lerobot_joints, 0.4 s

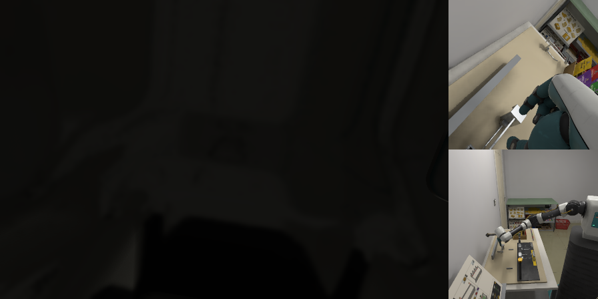R joints 0 63 67 31 -100 119, 216 -740 965, -5 -1 -100, -76 -65 4, 20, tips 15 23 124, 16 71 126, 6 43 74, -10 40 66, -22 39 60. Torso joints 454. Base. Camera -11 15 1230, 2 -97 -24, -99 -5 14
{"j1.pos": 0.0, "j2.pos": 62.5, "j3.pos": 67.0, "j4.pos": 30.7, "j5.pos": -100.2, "j6.pos": 118.6, "grip.pos": 20, "thumb_x.pos": 15.3, "thumb_y.pos": 22.6, "thumb_z.pos": 124.5, "index_x.pos": 15.6, "index_y.pos": 71.1, "index_z.pos": 125.5, "middle_x.pos": 6.4, "middle_y.pos": 43.2, "middle_z.pos": 74.2, "ring_x.pos": -9.9, "ring_y.pos": 39.9, "ring_z.pos": 65.7, "little_x.pos": -21.7, "little_y.pos": 39.1, "little_z.pos": 59.6, "t1.pos": 454.4, "forward.pos": 0.0, "left.pos": 0.0, "turn_left.pos": 0.0}

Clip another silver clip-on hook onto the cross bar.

{"j1.pos": 0.4, "j2.pos": 60.7, "j3.pos": 59.3, "j4.pos": 32.0, "j5.pos": -101.6, "j6.pos": 128.0, "grip.pos": 20, "thumb_x.pos": 15.3, "thumb_y.pos": 23.4, "thumb_z.pos": 124.5, "index_x.pos": 15.5, "index_y.pos": 71.2, "index_z.pos": 125.5, "middle_x.pos": 6.3, "middle_y.pos": 43.2, "middle_z.pos": 74.2, "ring_x.pos": -10.0, "ring_y.pos": 39.9, "ring_z.pos": 65.5, "little_x.pos": -21.5, "little_y.pos": 39.2, "little_z.pos": 59.7, "t1.pos": 454.4, "forward.pos": 0.2, "left.pos": -0.1, "turn_left.pos": 0.0}
